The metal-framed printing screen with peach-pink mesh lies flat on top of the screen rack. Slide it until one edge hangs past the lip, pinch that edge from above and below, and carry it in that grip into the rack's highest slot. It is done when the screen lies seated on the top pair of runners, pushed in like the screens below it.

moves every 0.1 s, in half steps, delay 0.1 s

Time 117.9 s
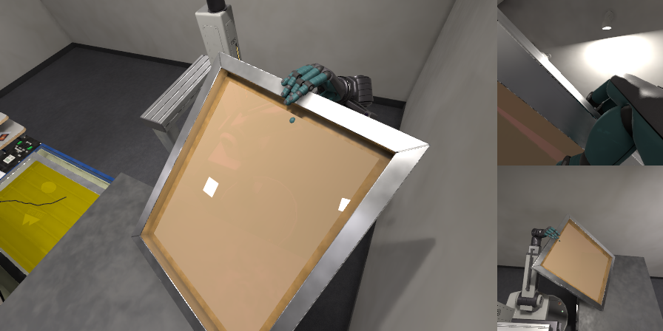C554 R505583342415509447490400499041t513503624i521567623m504551624r488559620l473572607e530620383

hold
R500500500
R502512499t504546488r501494498
R501520498
hold
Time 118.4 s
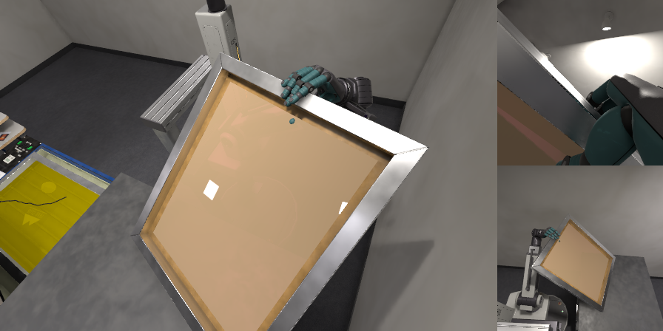C554 R505585342415508448491400499041t513503624i521567623m504551624r487559620l473572608e530622383

hold
R498496499
hold
hold
hold
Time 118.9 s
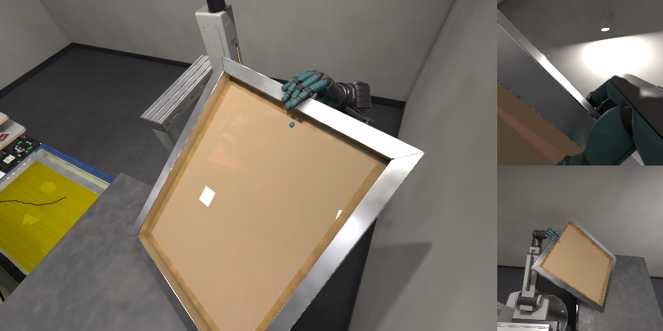C554 R505586342415507448492400499041t513503624i521567623m504551624r488559620l472571608e530624382

hold
Rt505546487l498495500
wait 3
Rt505546488l499494500
hold
hold
R502506499487504514500
R504518501484504517500
R503522503484502515500
R503520503484502515500
R501510502
